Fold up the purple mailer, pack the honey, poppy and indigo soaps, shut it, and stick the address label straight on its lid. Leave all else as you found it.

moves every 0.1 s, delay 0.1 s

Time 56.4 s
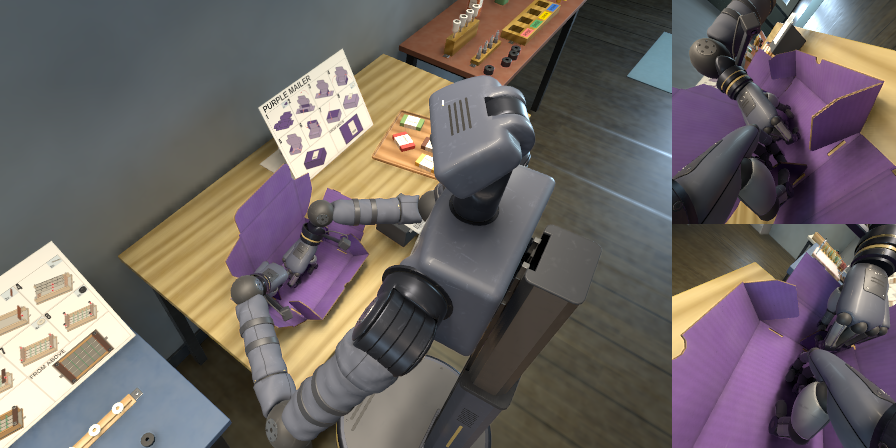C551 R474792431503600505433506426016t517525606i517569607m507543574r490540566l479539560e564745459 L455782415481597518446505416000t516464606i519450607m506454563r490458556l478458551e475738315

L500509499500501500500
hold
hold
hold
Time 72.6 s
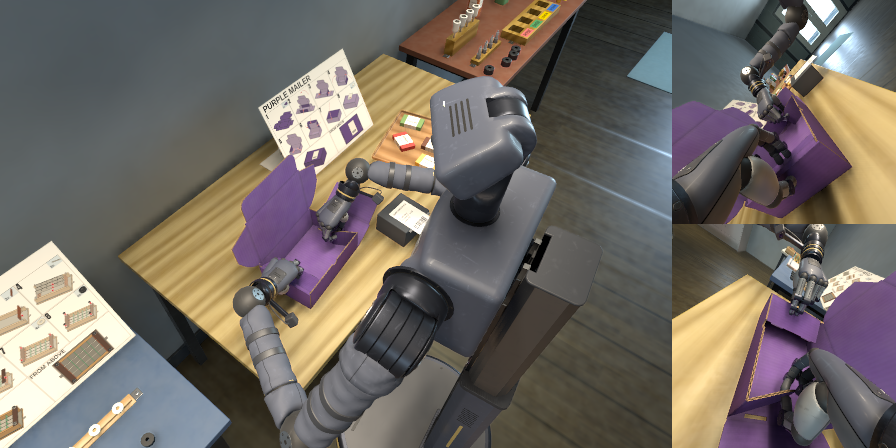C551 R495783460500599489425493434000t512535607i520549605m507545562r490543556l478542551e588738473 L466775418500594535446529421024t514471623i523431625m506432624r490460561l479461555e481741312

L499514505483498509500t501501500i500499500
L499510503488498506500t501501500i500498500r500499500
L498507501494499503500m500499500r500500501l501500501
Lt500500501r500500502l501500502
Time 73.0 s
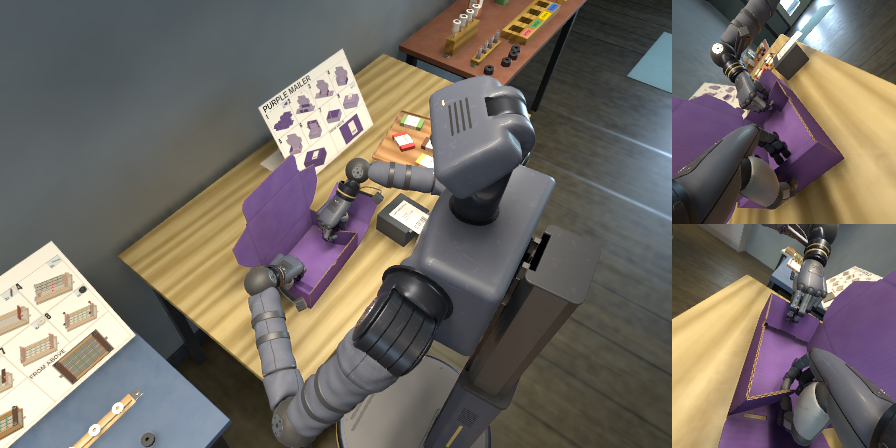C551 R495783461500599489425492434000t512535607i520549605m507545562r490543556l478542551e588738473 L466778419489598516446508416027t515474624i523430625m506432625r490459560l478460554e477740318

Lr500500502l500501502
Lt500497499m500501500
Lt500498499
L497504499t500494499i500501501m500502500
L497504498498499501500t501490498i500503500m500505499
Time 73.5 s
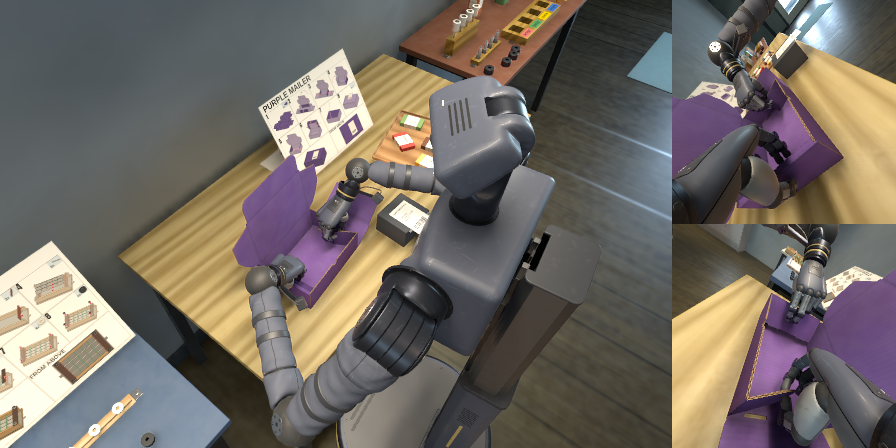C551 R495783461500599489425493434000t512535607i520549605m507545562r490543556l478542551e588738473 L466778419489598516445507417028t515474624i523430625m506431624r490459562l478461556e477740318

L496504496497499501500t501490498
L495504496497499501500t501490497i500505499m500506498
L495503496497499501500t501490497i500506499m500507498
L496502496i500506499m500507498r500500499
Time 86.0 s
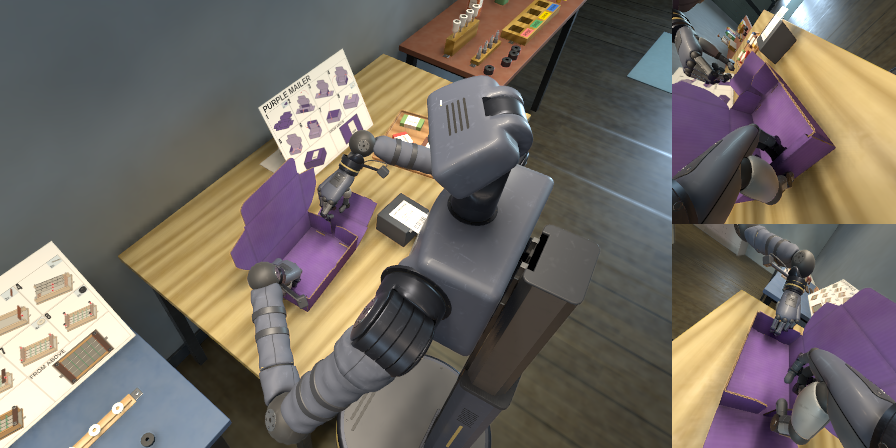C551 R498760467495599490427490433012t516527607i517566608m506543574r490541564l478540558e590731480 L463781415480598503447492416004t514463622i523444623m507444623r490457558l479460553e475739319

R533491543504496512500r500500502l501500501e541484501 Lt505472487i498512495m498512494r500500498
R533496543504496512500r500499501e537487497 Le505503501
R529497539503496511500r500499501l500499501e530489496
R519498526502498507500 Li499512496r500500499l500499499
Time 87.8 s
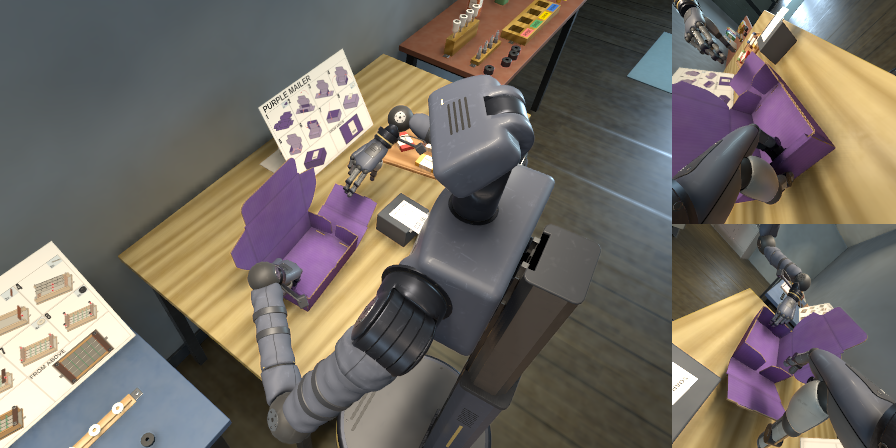C551 R515755490473596496435479427096t516489623i523605624m506601626r490540566l478539559e611723481 L463781415480598503447492416003t514463622i522445624m507445623r490457556l478459551e475739319

hold
hold
R505500511t500508501i500489501m500491499
R511500521500501501500t500511501i500485501m500488499
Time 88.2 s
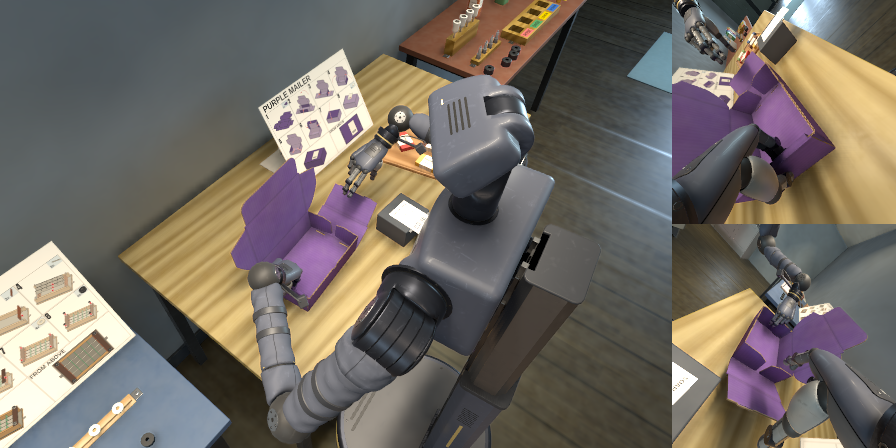C551 R515755491473596495435479427096t515488623i523606624m507606626r490540566l478539559e611723481 L463781415480598503447492416003t514463622i522445624m507445623r490457556l478459551e475739319

R515504527499501502500t500514501i500487501m500488500
R517509528498501502500t500513500i500488500m500487500
R516516526498502501500t500513500i500488500m500487500
R513522522498502501500t500513500i500490500m500488500
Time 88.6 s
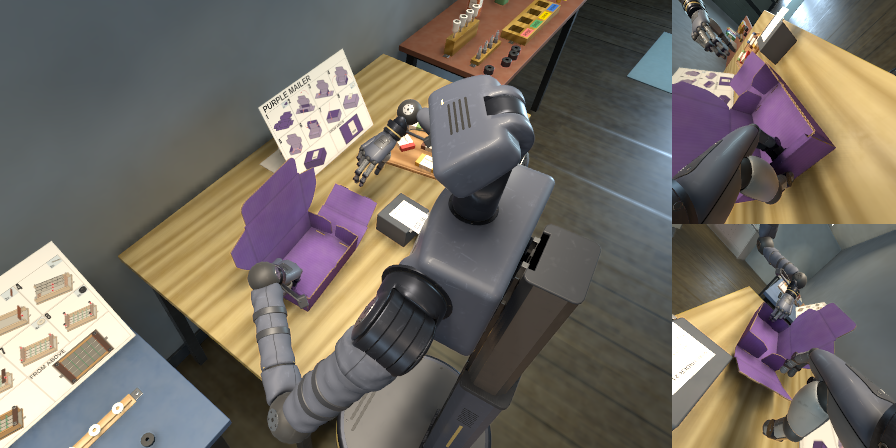C551 R522758502471595494435475428067t515505624i523586626m507589625r490540566l478539559e613721481 L463781415480598503447492416003t514463622i522445624m507445623r490457556l478459551e475739319

R508528515498502502500t500512500i500489500m500488500
R503532508497502503500t500510500i500488500m500488500
R498532500497501503500t500509500i500494500m500489500
R493529493497499503500t500502500i500495500m500495500
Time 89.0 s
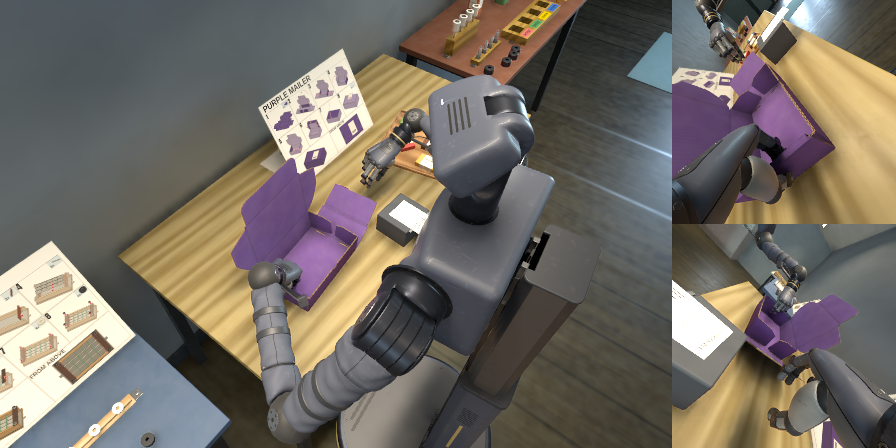C551 R526770507467594491434470432037t515520624i523571626m506573625r490540566l478539559e612725478 L463781415480598503447492416003t514463622i522445624m507445623r490457556l478459551e475739319

R487523484495499505500t500503500m500497500
R482514476493500508500
R479504470491499510500t501512497i500494498m500494498r500500498l501500499
R477495467490498511500t500503499i500498499m500499499r500500499l501500500
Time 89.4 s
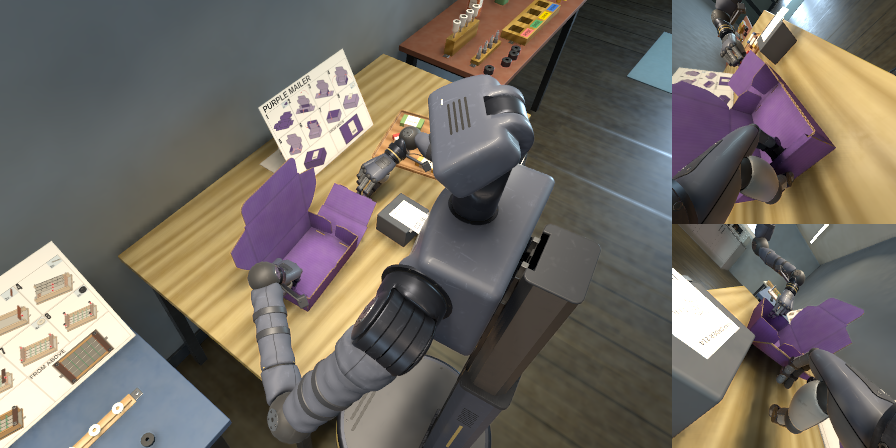C551 R519778498458589483438458434029t515524624i523568626m506568625r490540566l478539559e607731473 L463781415480598503447492416003t514463622i522445624m507445623r490457556l478459551e475739319

R475490466489497512500t499499500i500501500m500502500r500500501
R476488467488497512500m500503501r500500501l500500501
R477489470489496512500m500502501
R478492472491496510500m500501501
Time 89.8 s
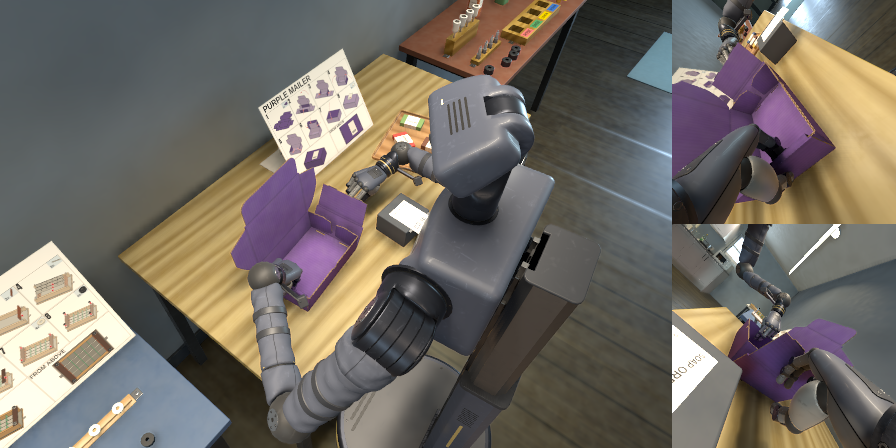C551 R509773483444576467450437440027t515526624i523568625m506568625r490540566l479539560e603738466 L463781415480598503447492416003t514463622i522445624m507445623r490457556l478459551e475739319

R479495473494495506500
R480496474498495502500
R482499476502495499500e493502500
R484502479505495496500
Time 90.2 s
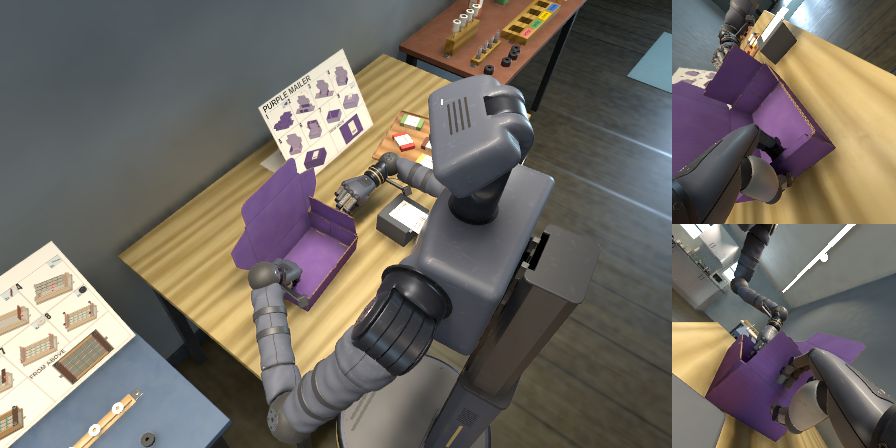C551 R500770471441569458459430441027t515525624i523565624m506569625r490540566l479539560e596743461 L463781415480598503447492416003t514463622i522445624m507445623r490457556l478459551e475739319

R488508486510496491500i501506502
R491512490515497487500i502510503
R493514492517497485500i502512504 Li499511495
R495513495518498485500i502508502
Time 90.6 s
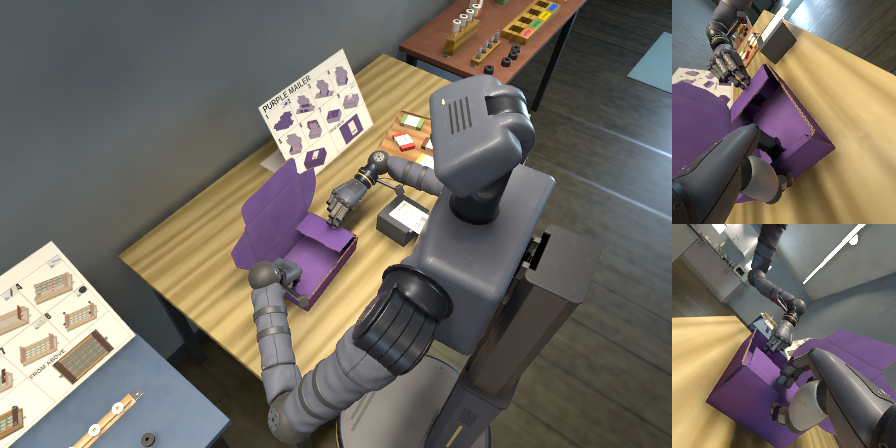C551 R497772466454583467455447429029t515525624i524569625m506569625r490540566l479539560e595741465 L463781415480598503447492416003t514463623i522445624m507445623r490457556l478459551e475739319

R497514497519499486500i501502501
R497519496519500485500i501499500m500499500
R497524495519500485500i501497500
R497529496519500486500i501496501
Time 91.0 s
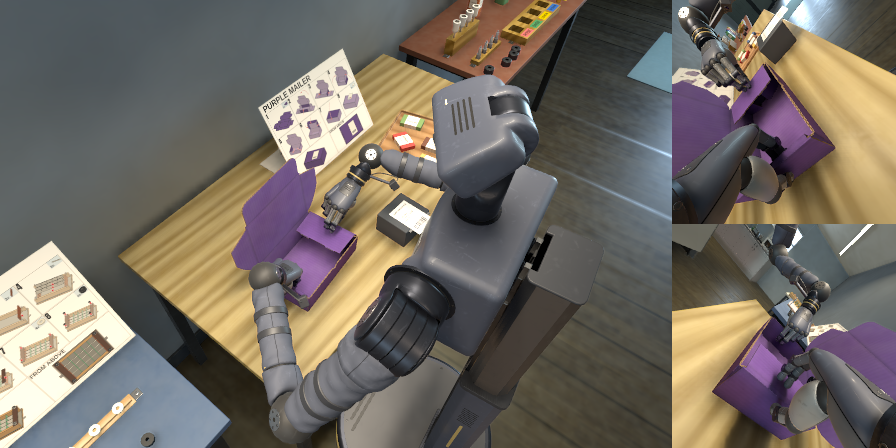C551 R496771465469594488449473418031t515525624i524573625m506568625r490540566l479539560e594737471 L463781415479598503447492415003t514463623i523445624m507445623r490457556l478459551e475739320

R499531499515500488500i501497502
R501533502510501491500
R497503505498500501500t500498500i502505504m500503500 L497502503499500500500
hold
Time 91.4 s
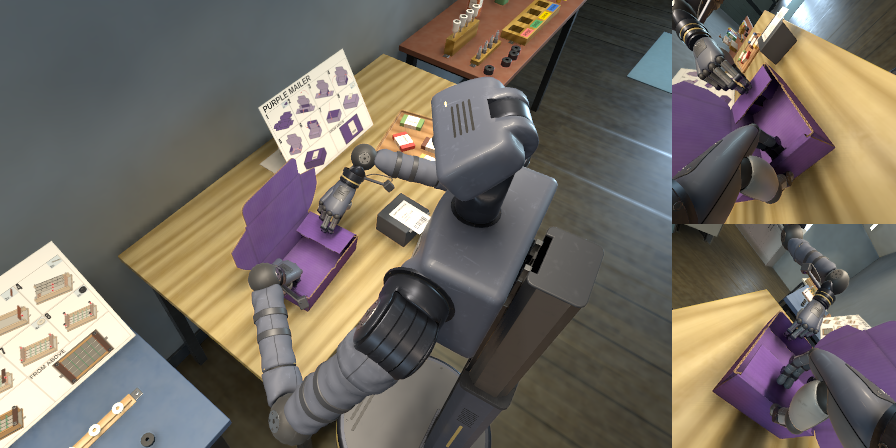C551 R495770463477597498448486416028t515524624i523566623m506568625r490540566l479539560e591736474 L463781415479598504447492415003t514462622i523444624m507444624r490457556l478459551e475739320

Ri502507502
hold
Ri500504501
R502504502498499501500t501498500i500505500m500501500 L500504500
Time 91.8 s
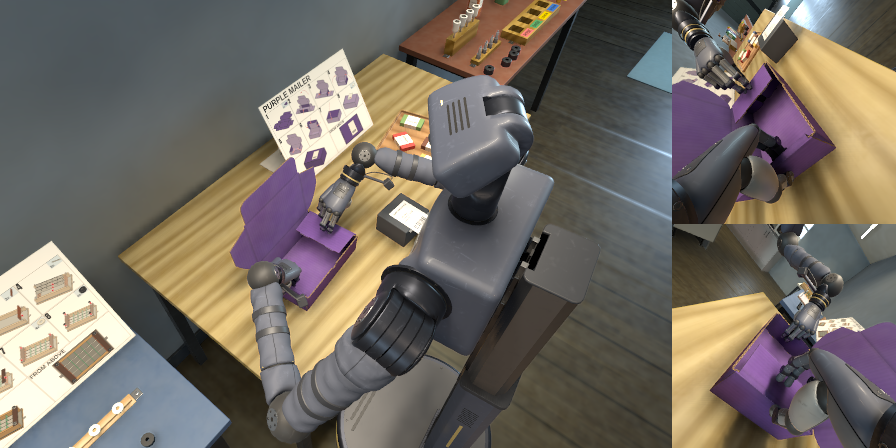C551 R494770464475597495448482416033t514523624i525571626m506571625r490540566l479539560e591736474 L462781416479598503447492415003t515462623i523444624m507444624r490457556l478459551e475739320

R504503507490497505500i500505500
R505503509485496509500i500504500 L500505501
R504504508483496511500 L500506500
R503506506483497510500i500499500 L500506500
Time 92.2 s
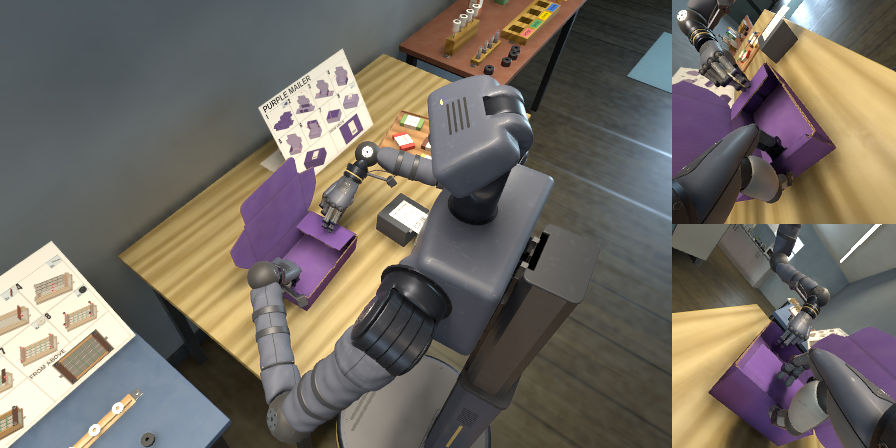C551 R495770466466592479455464418038t515521624i524576627m507572625r490540566l479539560e592737473 L462781416479598504447492415003t515462623i523444624m507444624r490457556l478459551e475739320

R502507506484497510500 L500507500
R501506504488497508500i500497499
R500505503493498504500i500496499
Ri500496499 L500507500
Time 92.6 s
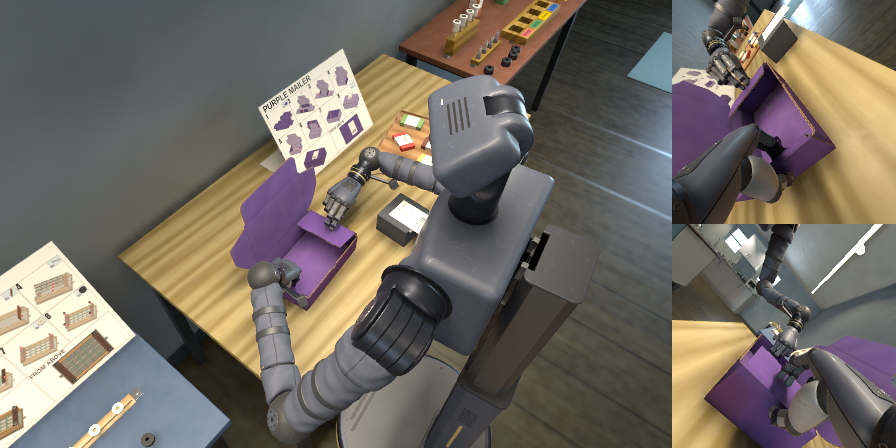C551 R495771466456580459465442426038t515521624i524576626m507572625r490540566l479539560e590739469 L462781416479598504447492415003t515462623i523444624m507444624r490457556l478459551e475739320

R500502502500500500500i500496499
Ri499495499
hold
R499502501t500503500i499497500m500498500 Li498513495m498513493
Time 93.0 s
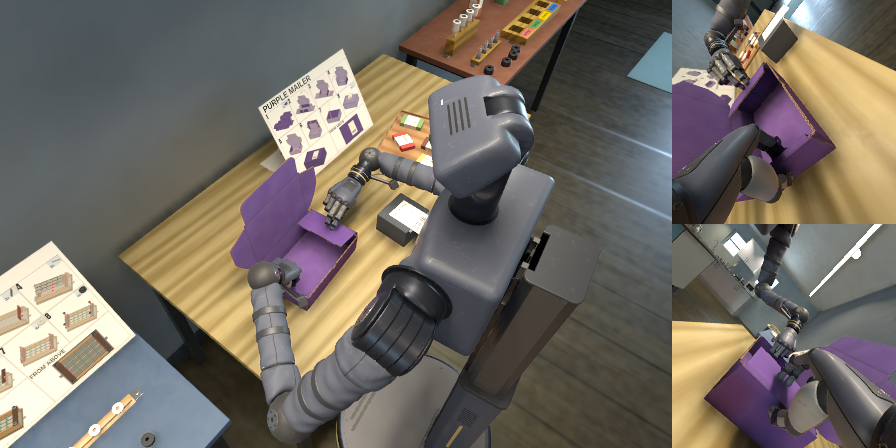C551 R496771467456579458465441427037t515521624i524574625m507572625r490540566l479539560e589740469 L462781416479598504447492415003t515463623i523444624m507444624r490457556l478459551e475739320

R499504501t500508499i499495499m500496499r500500498l500501498
R499507501t501513498i499493499m500494498r500500497l501500497
R498509500t500505499i500496499m500498499r500500497l501500497
R498510500t500501500r500500497l501500497
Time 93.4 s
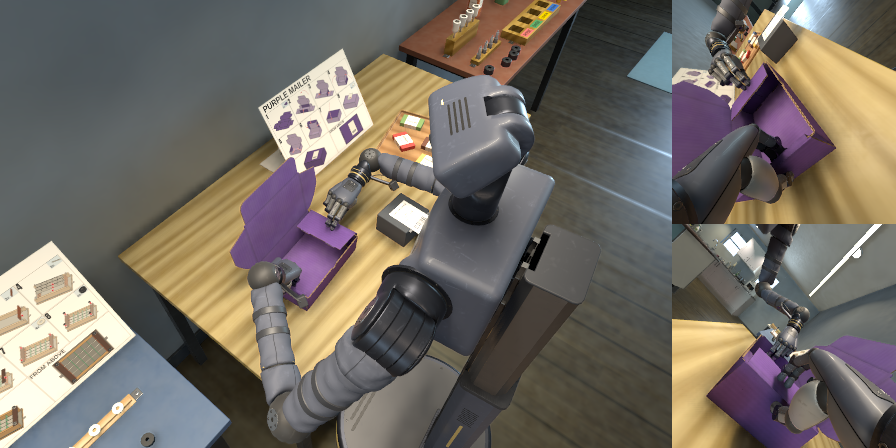C551 R495772467456579458465441427027t515528623i523572625m507568624r490540564l479539557e589740469 L462781416479598504447492415003t514463623i523445624m505444624r490457556l478459551e475739320

R499511500t500498501m500500501r500500497
R499512500t500496501i500499500m500500501r500500497l500501498
R498511501t500496500r500501498
Rt500496500m499500500r500501500l500501500
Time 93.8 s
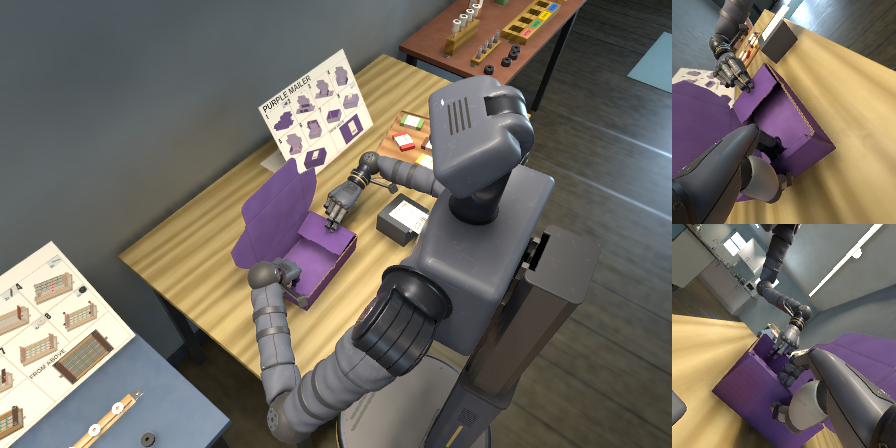C551 R495775467455579458465441427031t515526624i523573625m507571625r490540560l479540554e588740468 L462781416479598504447492415003t514463623i523445624m505444624r490457556l478459551e475739320

Rt500496500i500499500m500501500r499501505l500499505
R499504500t500497501m500501500r499501504
Rr500501503l500499504
Ri500498501r500500502
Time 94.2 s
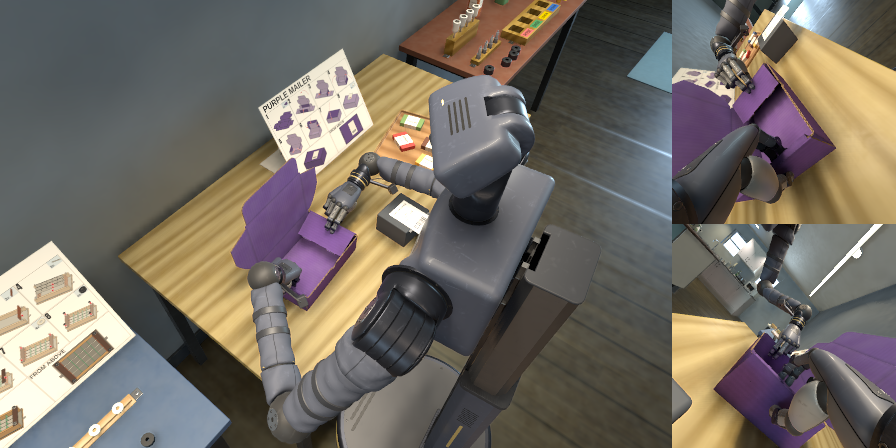C551 R495776467455579458465441427036t515522624i523574625m506572625r490541564l479539559e588740468 L462781416479598504447492415003t514463623i523445624m505444624r490457556l478459551e475739320

Rm500501500
R499501501500500500500i500497501r500499501 L499501501500500500500
hold
Ri500496500
Ri500496499m500499500
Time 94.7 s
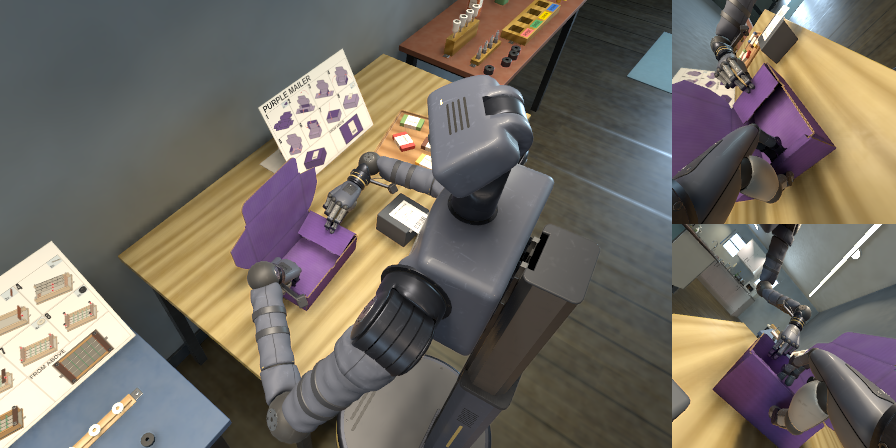C551 R495775467455578457466441427037t515521624i524574626m506573625r490540566l479539560e588740468 L462781416479598504447492415003t514463623i523444624m505444624r490457556l478459551e475739320

hold
Ri500496499
R499505499501500499500 L500504501499500500500i497513493
R499506499 L500506501
hold
R499505500501500499500 L499505500499500499500
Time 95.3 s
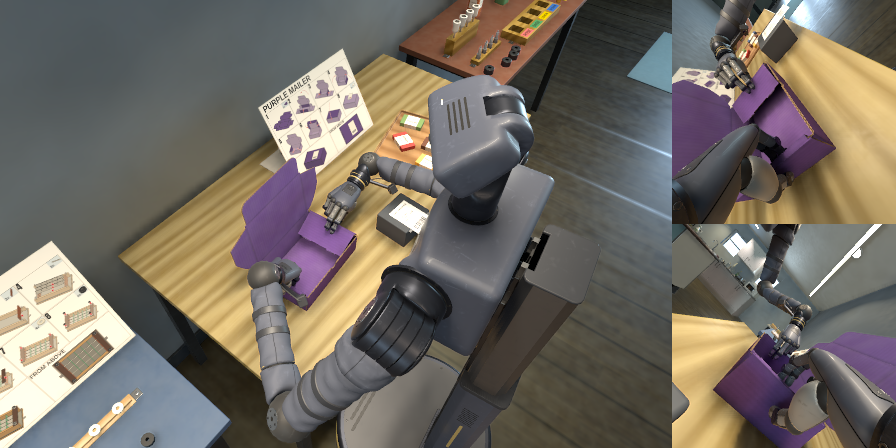C551 R495776467455579457465441427036t515521624i524573625m506572625r490540566l479539560e588740468 L462781416479598503447492415003t514463623i522445623m505444624r490457556l478459551e475739320

Ri500496500 Li499512495m500513493
hold
hold
R499504498508502495500t500501500i500498500m500499500
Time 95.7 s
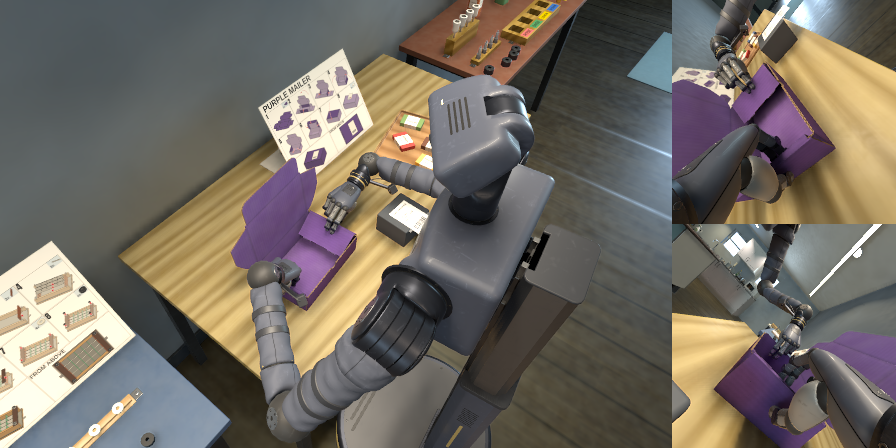C551 R495776467456579458465441427036t515521624i524573625m506572625r490540566l479539560e588740468 L462781416479598503447492415003t514463623i523444624m505444623r490457556l478459551e475739320

R498505497514503491500t501509498i500495499m500496499r500500499l500500499
R498505495516503490500t502521494i499490498m500491497r500500497l501500497
R498506495516504489500t503531489i498485496m499486495
R498506495516504489500t502523491i499488497m499490496r500500497l501501497
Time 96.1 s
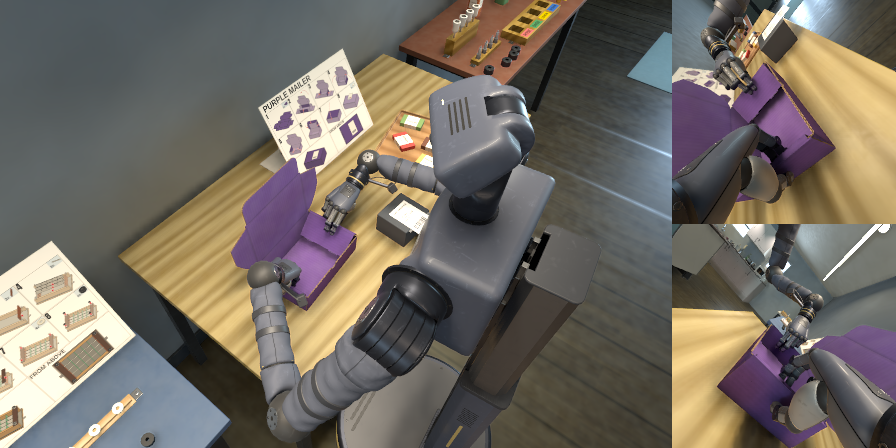C551 R495776466463588472458457420023t516530623i523569624m506568624r490540565l479539558e591739470 L462781416479598503447492415003t514463623i523444624m505444623r490457556l478459551e475739320

R497505494516503489500t503518494i499492499m500494499r500500497l501500497
R496503493515503490500t503511497i500497501m500498501l500500498
R496504494514503491500t503507499i500500501m500502502r500500497l500500498
R497505495509502494500t502504499i501503501m500505502l500500498 Li497513494
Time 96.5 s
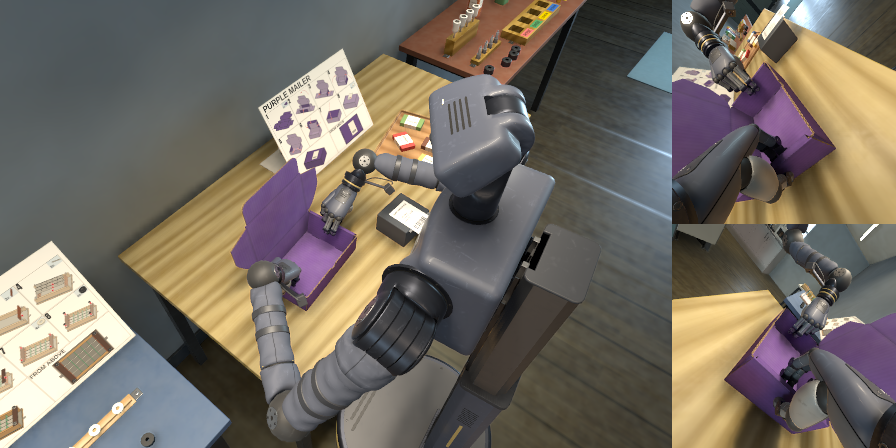C551 R495778466476597495448484416012t514534622i522561623m506560622r490540561l479539555e592737473 L462781416479598503447491415003t514463623i523445623m505444623r490457556l478459551e475739320

R498504496504501497500t502501500i501504501m500505502r500501497l500501498
Rt502500500i501504501
Rt502499501m500502501r500501499l500501499 Li499512495
Rt502499501i500502501r500501501l500501501
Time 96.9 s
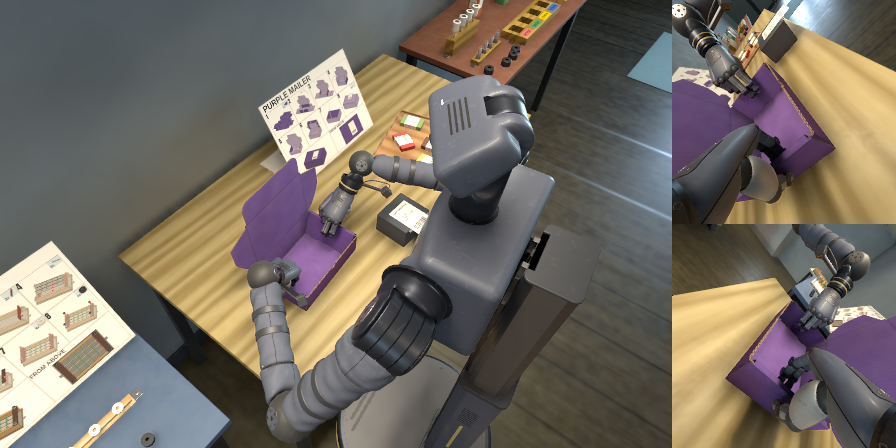C551 R495778465482598505446494416020t514530623i523566624m506566624r490541558l479540553e591736474 L462781416479598503447491415003t513463623i521444623m505444623r490457556l478459551e475739320

Rt501499501m500502501r500500502l500500502
Rt501499500i500501500r500500503l501499503
Ri500501500r500499503
Rt501504499i500499500m500499499r500500503l500499502
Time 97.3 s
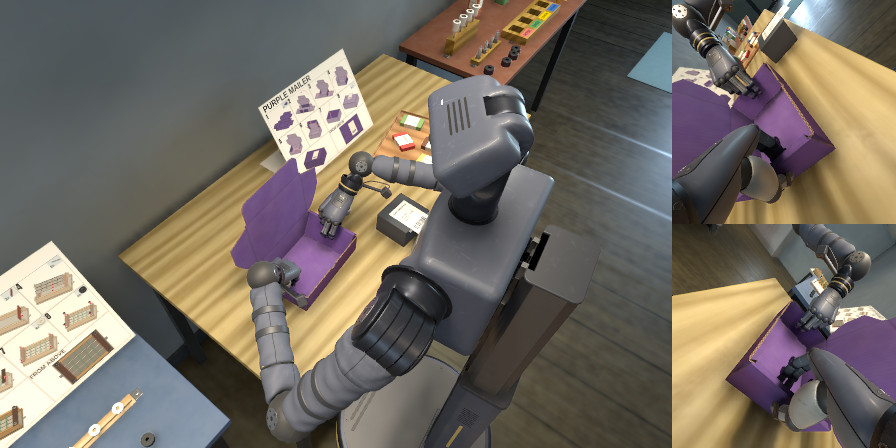C551 R495778465482598504446494416025t515528624i523568625m506568625r490541560l479540554e591736474 L462781416479598503447492415003t513463623i521444624m505444623r490457556l478459551e475739320

R501503502501500499500t502519495i499493499m500492497r500500501l500500501
R501503503t504533486i498484495m500485493r499500499l500501499
R501502503502500499500t506540479i498479492m499481491r499500497l501501498
R501500502502500499500t506535481l501501498 L500505501
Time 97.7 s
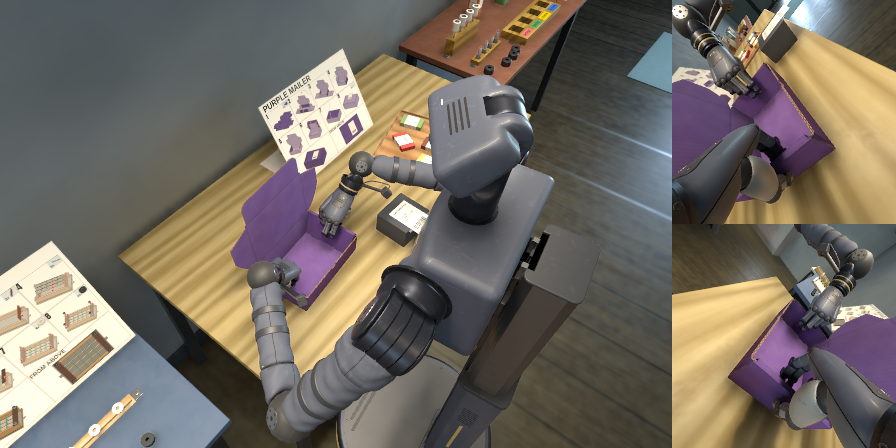C551 R495779466483598506446495416014t515535622i523564624m506563623r490541562l479540556e591736474 L462781416479598503447491416003t513463623i521444623m505444623r490457556l478459551e475739320

R501500502502501498500t506535481i498480493m499483493r500501497l500501498
R501500502m500484493l500500498
Rt506532482i497483494m500485494r500501497l500500498
Rt504528486i497486495m500487495l500501498
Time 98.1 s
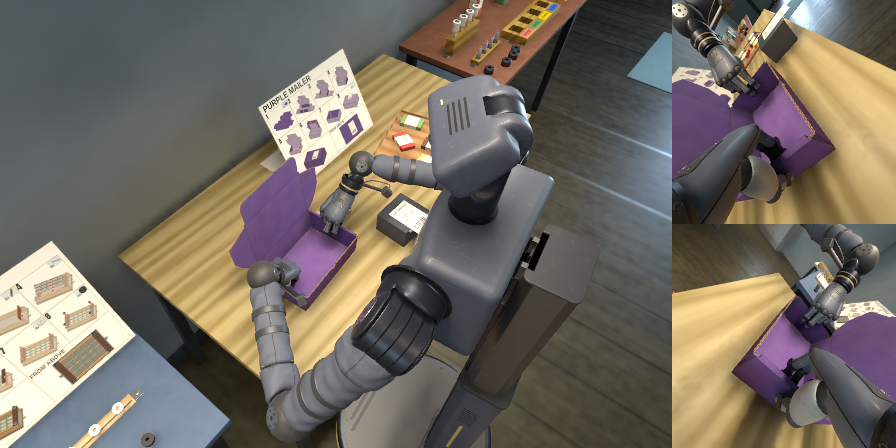C551 R496779467485599508445499416003t515540621i524558623m505558622r490542558l478541553e591736475 L462781416479598503447492415003t513463623i521445623m505444623r490457556l478459551e475739320

Rt503522490i497489496m501490497r500501498
R499500501t504525488i498487495m501489495
Rt504524488i498488495r500501499 Lt504471486m500514492
Rt504523489m500490495
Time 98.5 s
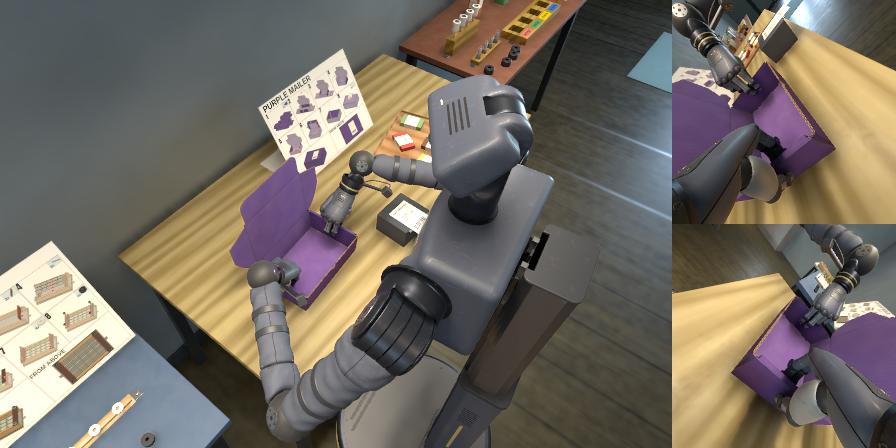C551 R496779467485598508445498416004t515540622i523559624m506558623r490543556l478542551e591736475 L462781416479598503447492415003t513463623i521444623m505444623r490457556l478459551e475739320

hold
Lm503516490
R500501501496499503500
R501501502492498506500t504526488i498486495m499488495
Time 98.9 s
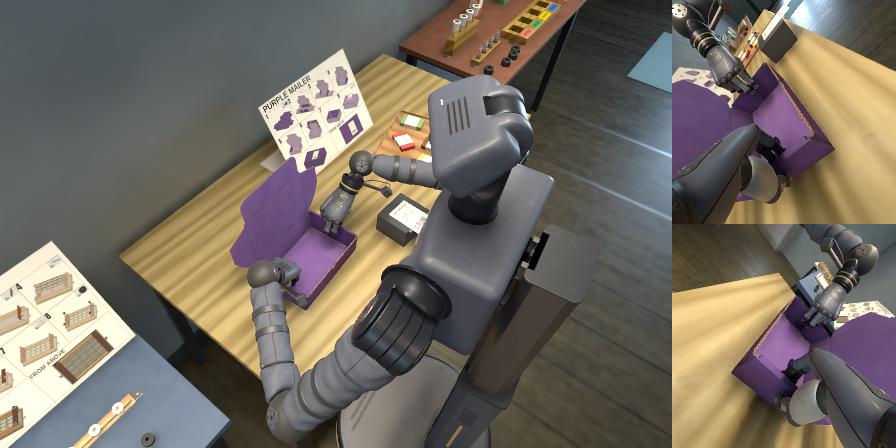C551 R496779467485598508445498416004t515540622i522558624m507558623r490543556l478542551e591735475 L462781416480598503447492416003t512463622i521445623m502444623r490457556l478459551e475739320

R501501503489498507500
R501501503489498507500
R501502502489498507500
R500502502490498506500t503524488i499484493m498486493
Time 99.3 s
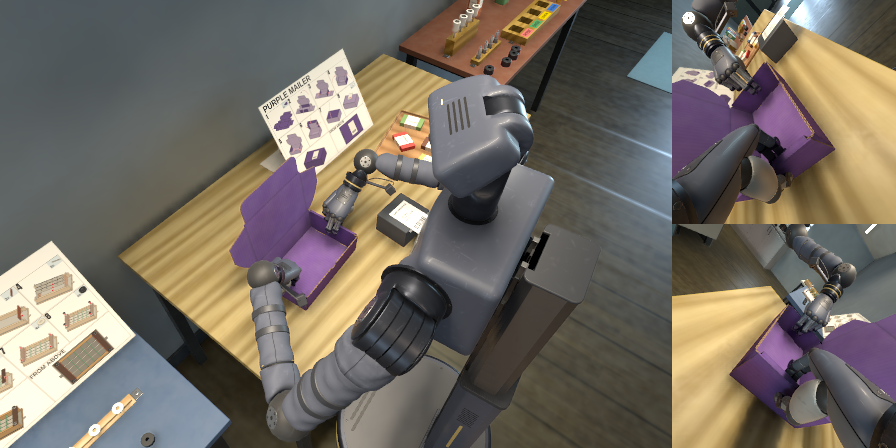C551 R497779468475597494449481416003t516541622i522559625m507559624r490543556l478542551e593736473 L462781416479598503447492416003t512463623i521445623m503444623r490457556l478459551e475739320

R500501501494498504500t504525487i498483493m498484492
Rt504529485i497481492m499482491
R499501500499500500500t503523489i497484493m500485493
hold
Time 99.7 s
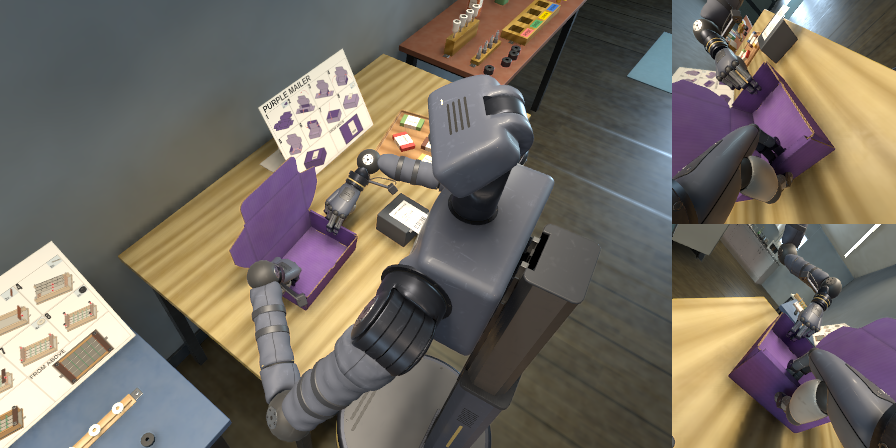C551 R497779468469594484452470417003t516541622i522560625m508559625r490543556l478542551e594737472 L462781416480598503447492416003t512463623i521445623m503444623r490457556l478459551e475739320

Rt503525488i498483493m495484492
R499501500501500499500t503521490i498486494m498487493
R499503499503501497500t501507497i499495498m500496498
R499505499506501496500t501499500i500501500m503501500
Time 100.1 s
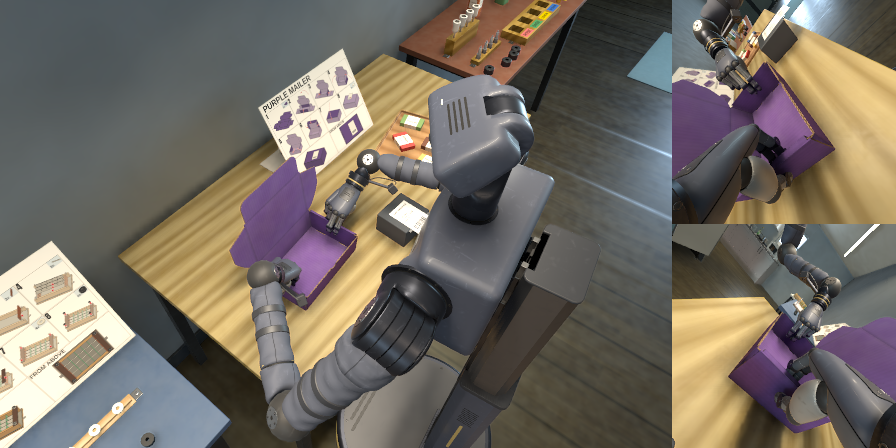C551 R497779468470594485452471417003t515541622i523559625m506559625r490543556l478542551e593737472 L462781416479598503447492416003t512463623i521445623m503444623r490457556l478459551e475739320

R499507499507501495500m501501500 Lm502515491
R499509499507502495500m501500500
R499509499505501496500 Lm500513493
R500509500503501497500t500497502i501499500m498498500r500497510l501497509 Lt503471486m497508497
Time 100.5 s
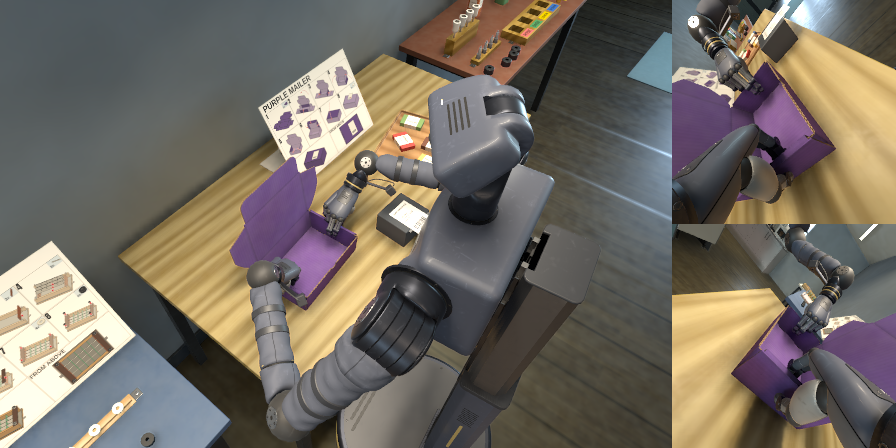C551 R496781468475597494449482416007t516539622i523561625m508561625r490543555l478542551e593736473 L462781416479598503447492415003t514463623i522445623m509444623r490457556l478459551e475739320

R500511500502500498500t500502500i500497499m498496499r500497509l501497507 Lm498509496
R500513499502500497500t500509497i500494498m498494497r500499504l501499503 Lm499512494
R500515499502500496500t501508497r500501499l501501498
R500516499502500496500t500505498i499496499m499495498r500501498
